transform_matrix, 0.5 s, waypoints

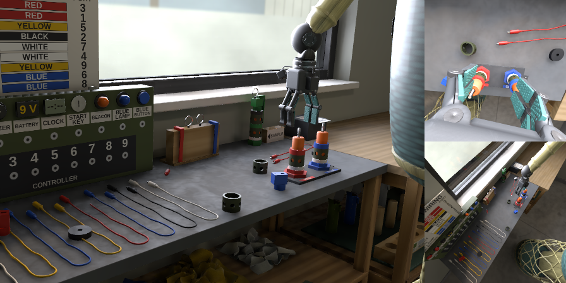R 561 -482 156, 0 0 -100, -39 -92 0, 80. Base. Camera 5 784 423, 54 -80 -24, -82 -57 5
matrix: 0.922 -0.388 -0.005 0.561 -0.388 -0.922 -0.001 -0.482 -0.004 0.002 -1.000 0.156; gripper: 0.080
base: 0.000 0.000 0.000

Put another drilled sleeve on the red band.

matrix: 0.793 -0.610 0.005 0.634 -0.610 -0.793 0.002 -0.399 0.002 -0.004 -1.000 0.069
